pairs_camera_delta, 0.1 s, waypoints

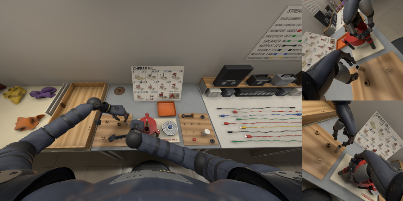R -97 190 649, -2 59 81, -9 -81 58, 21, tips 15 29 124, 24 65 125, 5 65 125, -10 41 57, -22 41 52. L -202 128 724, 0 58 81, -98 15 -11, 29, tips 15 -24 124, 24 -69 125, 7 -69 125, -10 -40 66, -21 -39 60. Base. Head 0 54. Camera 1626, 0 -58 -81

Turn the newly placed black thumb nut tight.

R: position x=+0 y=+0 z=+0 rotation rx=+0.0 ry=+11.5 rz=+15.2 grip=+3 thumb thumb_x=+0 thumb_y=-1 thumb_z=+0 index index_x=+0 index_y=+2 index_z=+0 middle middle_x=+0 middle_y=+2 middle_z=+0 ring ring_x=+0 ring_y=-1 ring_z=+1 little little_x=+1 little_y=-1 little_z=+1 | L: position x=+0 y=+0 z=+1 grip=+1 thumb thumb_x=+0 thumb_y=+0 thumb_z=+0 index index_x=+0 index_y=+0 index_z=+0 middle middle_x=+0 middle_y=+0 middle_z=+0 ring ring_x=+0 ring_y=+0 ring_z=+1 little little_x=+1 little_y=+0 little_z=+0 | base forward=+0 left=+0 turn_left=+0.0 | head pan=-0.3 tilt=+0.0
